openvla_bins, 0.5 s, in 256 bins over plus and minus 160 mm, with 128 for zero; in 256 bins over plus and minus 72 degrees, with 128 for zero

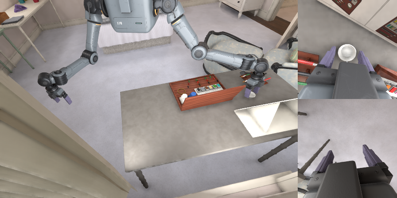R -616 16 1013, 9 65 75, -97 -12 22, 94. L 703 -39 959, 18 77 61, -90 38 -22, 72. Base. Camera 789, -9 -65 -75

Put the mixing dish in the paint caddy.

128 128 128 128 128 128 255 129 131 131 128 128 128 130 128 128 128
